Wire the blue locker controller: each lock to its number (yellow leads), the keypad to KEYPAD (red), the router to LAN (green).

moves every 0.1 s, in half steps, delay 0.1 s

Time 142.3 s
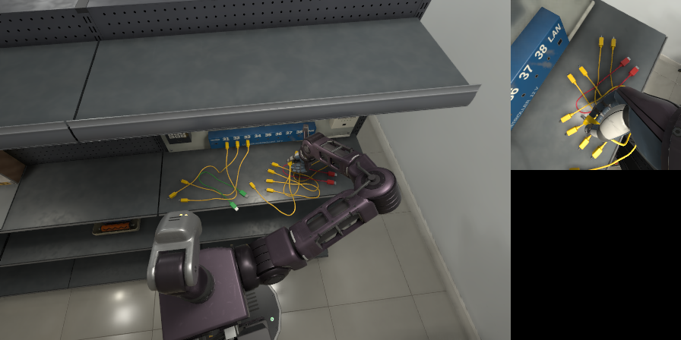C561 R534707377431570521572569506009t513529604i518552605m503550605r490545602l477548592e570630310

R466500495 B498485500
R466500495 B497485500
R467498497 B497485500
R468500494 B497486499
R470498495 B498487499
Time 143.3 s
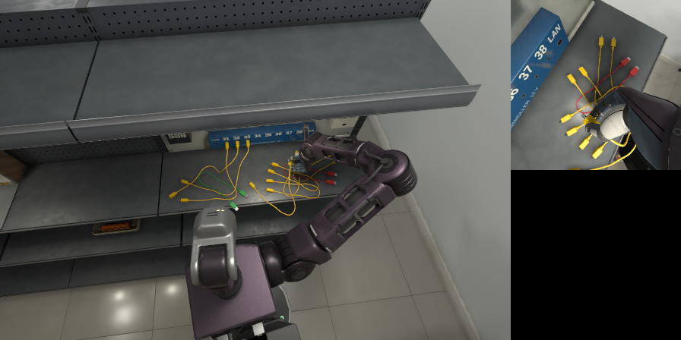C561 R534707377431570521572569506008t514531604i517553605m503551606r490545602l477547592e577624318

R478498498 B498491500
R483500498 B499492500
R485500497 B499493500
R483500498 B499494500
R485498497 B499495500
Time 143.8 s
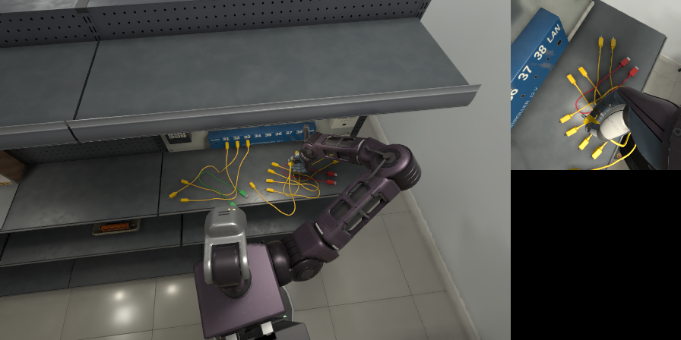C561 R534707377431570521572569506008t514531604i517553605m503551606r490545602l477547592e579623321

R489498497 B499496500
R492498497 B500497500
R495500498 B500498500
R495500498
hold
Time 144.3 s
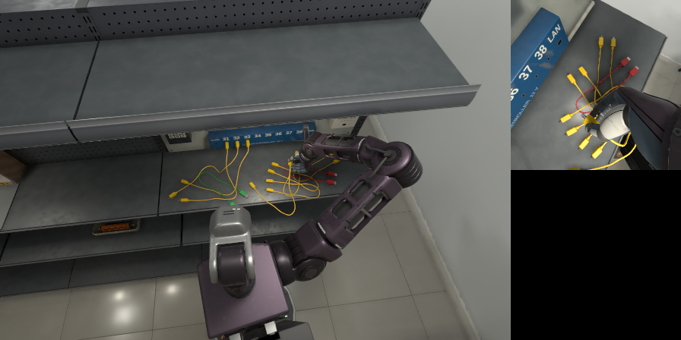C561 R534707377431570521572569506008t514531604i517553605m503551606r490545602l477547592e579622321

hold
hold
hold
R500498496504502512500
R501496493510506524500
R501496488516510539500
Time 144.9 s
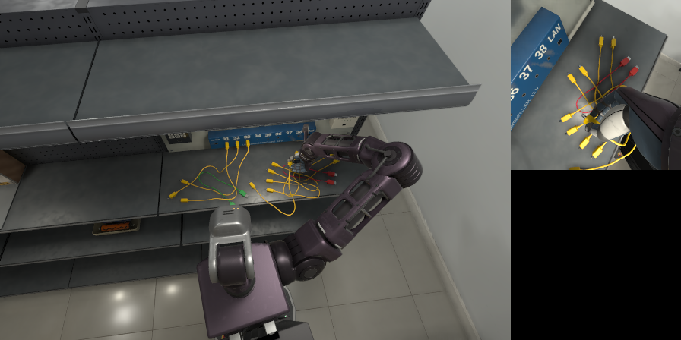C561 R534707377430568521570571506008t514531604i517553605m503551606r490545602l477547592e581623321

R498498488520512551500
R493502490522512559500
R484504495522508560500
R473508500522506560500
R465512507519502558500
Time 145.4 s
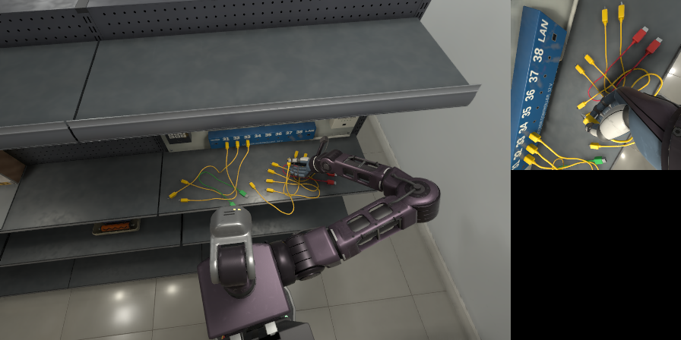C561 R532705375410522537529594516008t514531604i517553605m503551606r490545602l477547592e599647305

R450520517512494554500
R430526530503484550500
R415530544489474535500
R411530551475468517500
R426528548471472501500e440584576
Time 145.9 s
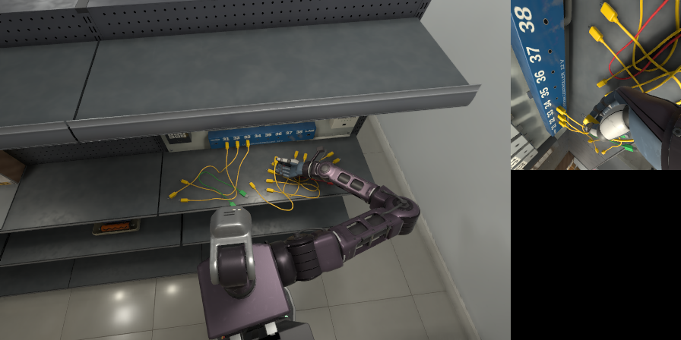C561 R519709381406483529489597520008t514531604i517553605m503551606r490545602l477547592e598672310

R443522538475478495500e445548567
R462512527482486496500
R477506516489494497500
R489502510
R495502507
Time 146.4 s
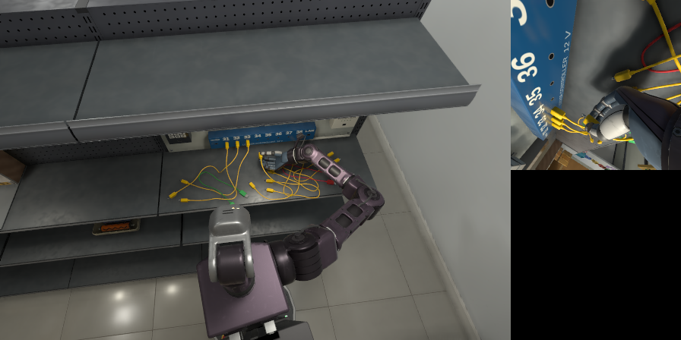C561 R506714389402488515488599499008t514531604i517553605m503551606r490545602l477547592e586685325

R496502505500500500500
R496500502
hold
hold
hold
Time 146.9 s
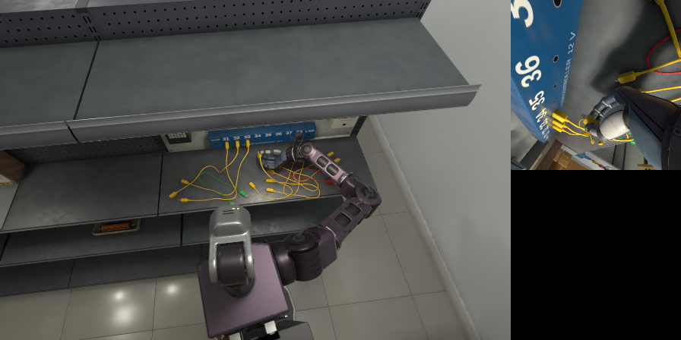C561 R505715391402488515488599499008t514531604i517553605m503551606r490545602l477547592e584686326

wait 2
R497498515512502501500
R496498531524504503500
R495498539526504502500
R496498536519504501500
R496496531512502501500
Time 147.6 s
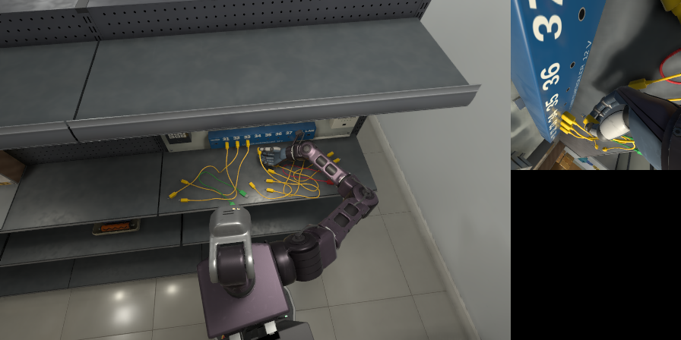C561 R505714397402485515487598512008t514531604i517553605m503551606r490545602l477547592e582689328

R495498525
R496500518503500501500
R497500511
R497498506
R498498505500502500500
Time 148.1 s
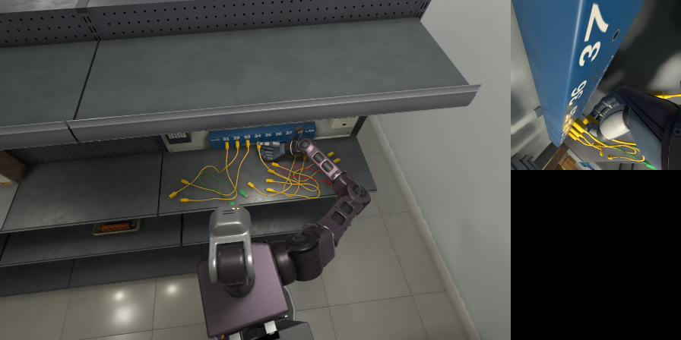C561 R504714402403483515486598516008t514531604i517553605m503551606r490545602l477547592e579690330

R497498504
R497498504
R497498504
R497500504
R497500504
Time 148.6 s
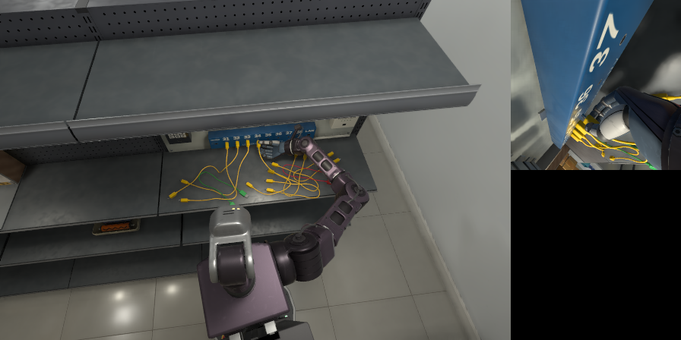C561 R504714404403483516486598516008t514531604i517553605m503551606r490545602l477547592e577691331

R497500504
hold
hold
R498498505t502524489i500487495m501492496r500498499
R497498506t504533482i500482493m501489495r500497499
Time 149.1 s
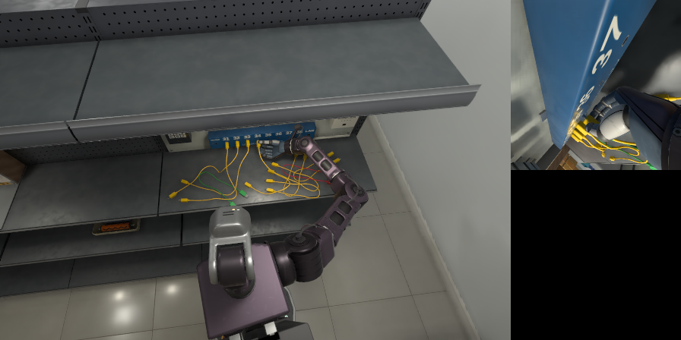C561 R504714404403483516486598516008t513531604i517553605m503551606r490545602l477547592e577691331

R496496509t504534480i500481492
R497496511m501489495r501497499
R495496512t504534480i499480492m502488495
R496496513
hold
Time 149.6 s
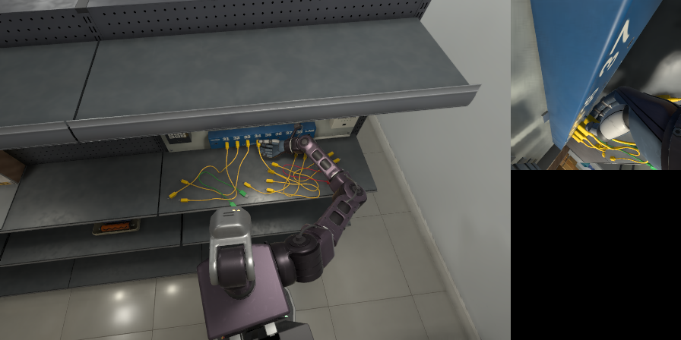C561 R504714405403483515486598516007t513532604i516553605m503551605r490545602l477547592e576691332

hold
hold
R495500512
R494500514
R495500516
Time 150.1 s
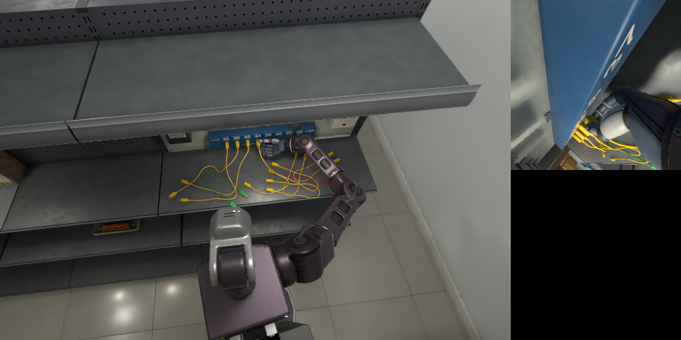C561 R504714405403483515486598516007t513532604i513553605m503550606r490544602l477547592e575691332

R494500514
Rr500497499
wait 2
R495500507
R497500504
R498500501t503525487i503485494m500492496r500502500l500503500
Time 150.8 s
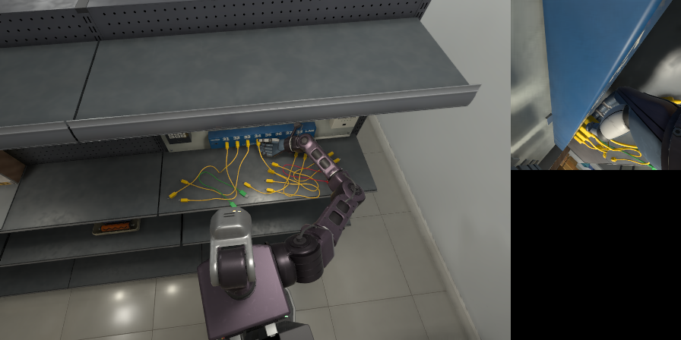C561 R504714406403483515486598516007t513532604i513553605m503551606r489544602l477547592e575691333

R497500499t501505497i503495498m500501498r500508500l500506500
R497500499t500491500i503504500m500507499r500510500l500509500
R497498499t499488501i502505501m500507500r500512500
Rt500488501i502505500m500507500l500507500
R498498496t500494501m500503501
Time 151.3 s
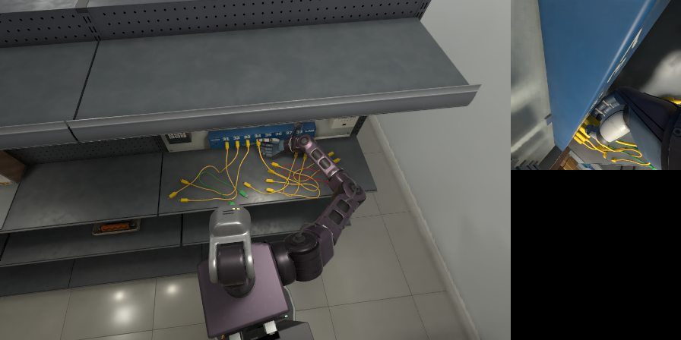C561 R504714406403483516486598516021t513523604i516556605m503557605r489555602l477556592e576691332

Ri502503500
R501500497t500501500i502503501m500499500
R508502494
R520502490
R531504482
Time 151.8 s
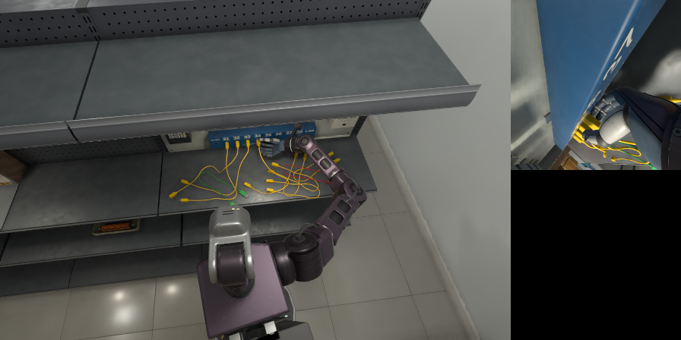C561 R504714405403483516486598516026t513520604i519559605m503558605r489558602l477560592e576691332

R538504473501498497500i499499500
R537500467503494489500i499498500
R533494467509488477500
R525488474513482464500
R521486480516476453500
